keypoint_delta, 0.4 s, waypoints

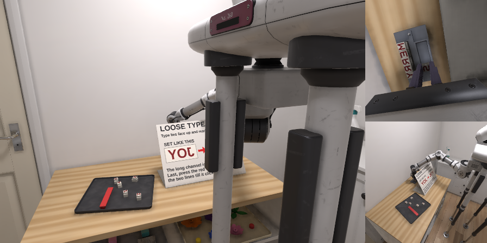R -10 513 1238, 20 98 7, 31 1 -95, 18. Base. Camera 1358, -1 25 97, 100 3 0

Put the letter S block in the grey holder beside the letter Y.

R500501500496499511503499488 B500500500
